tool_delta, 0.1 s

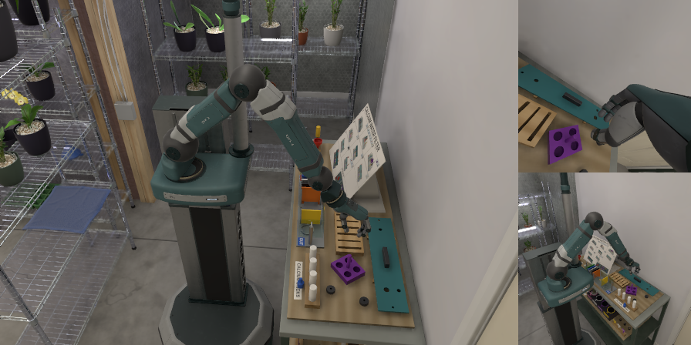R 274 1016 939, 2 100 -1, 95 -2 -31, 25, tips 15 26 125, 21 67 125, 4 67 126. Base. Camera 1236, -2 63 77, 100 3 0

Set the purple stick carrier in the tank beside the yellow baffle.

R501499547500500500500t500501500i500500500m500500500
